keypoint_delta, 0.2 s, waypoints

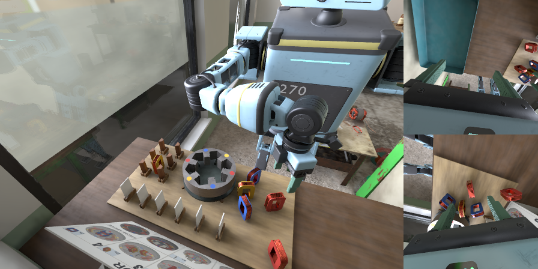R 216 438 339, 0 100 0, 12 0 -99, 74. L 556 246 102, 0 100 0, -92 0 39, 110. Base. Camera 1474, -3 63 78, 100 5 0

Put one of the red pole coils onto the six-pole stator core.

R501530500502500468495500534 L500500500 B500500500
